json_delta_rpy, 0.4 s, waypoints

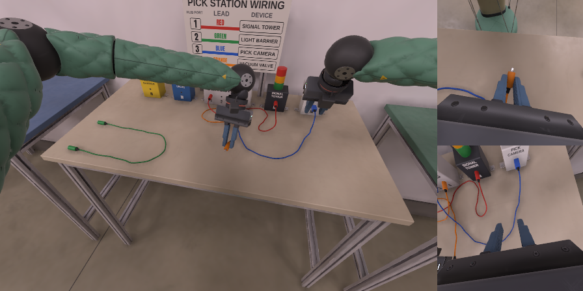R 650 -353 1035, 42 -14 -90, -31 -95 0, 32. L 638 -86 923, -38 20 -90, 47 88 -1, 14. Camera 146 -12 1384, 72 -6 -69, -9 -100 0

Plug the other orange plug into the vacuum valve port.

{"right": {"position": {"x": 0.1, "y": 0.1, "z": 0.0}}, "left": {"position": {"x": 47.2, "y": 35.2, "z": 33.6}, "rotation": {"roll": 0.4, "pitch": 0.2, "yaw": -29.9}, "grip": 0.00}}
